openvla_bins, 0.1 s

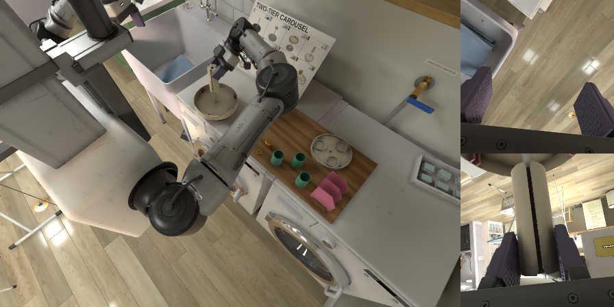R -63 -319 807, -64 58 50, 40 81 -43, 39. L -360 -448 756, 22 52 83, -35 83 -43, 94. Base. Camera 770, -2 -47 -88

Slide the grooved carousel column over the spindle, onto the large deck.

128 135 141 128 128 128 90 128 128 128 128 128 128 255 128 128 128
